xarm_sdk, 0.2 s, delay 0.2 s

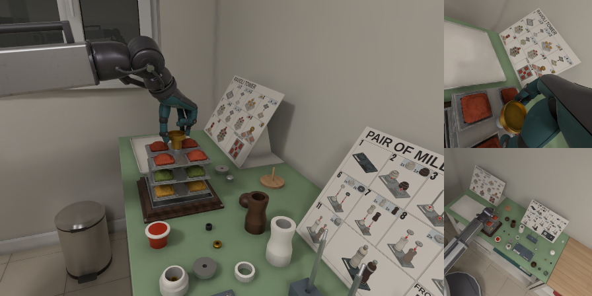R 700 312 191, 0 -4 -100, 55 84 -3, 61, tips 15 9 122, 23 85 123, 7 86 123, -9 31 79, -18 32 70. Base. Camera 780 -378 452, 6 92 -40, 100 -5 4
arm.set_servo_cartesian([700.0, 311.6, 191.3, -178.0, 1.3, 146.9])
arm.set_gripper_position(558)
arm.move_thumb(15.2, 9.5, 121.8)
arm.move_index(23.3, 85.4, 122.8)
arm.move_middle(6.7, 85.8, 122.5)
arm.move_ring(-8.6, 31.2, 78.6)
arm.move_little(-17.9, 32.1, 70.1)
base.move(0.0, 0.0, 0.0)

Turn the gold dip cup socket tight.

arm.set_servo_cartesian([701.6, 311.5, 192.5, -178.6, 1.1, 175.2])
arm.set_gripper_position(469)
arm.move_thumb(15.2, 13.0, 121.8)
arm.move_index(23.3, 78.4, 122.8)
arm.move_middle(6.7, 80.8, 122.5)
arm.move_ring(-8.5, 30.9, 77.7)
arm.move_little(-17.8, 32.3, 70.8)
base.move(0.0, -0.1, 0.0)
